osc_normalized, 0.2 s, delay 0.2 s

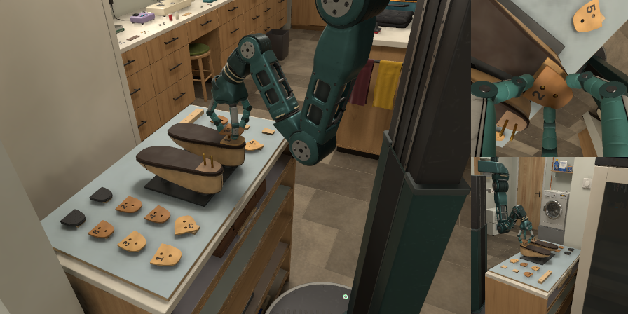R 327 -178 150, 0 1 -100, -96 28 0, 49, tips 0 -32 152, 29 17 152, -29 17 152. Base. Camera 243 709 664, 7 -82 -57, -100 -5 -5

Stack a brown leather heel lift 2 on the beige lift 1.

[0.000, 0.000, -0.071, 0.000, 0.000, 0.000, 0.53, 0.000, 0.000, 0.000, 0.000, 0.000, 0.000, 0.000, 0.000, 0.000, 0.000, 0.000, 0.000]
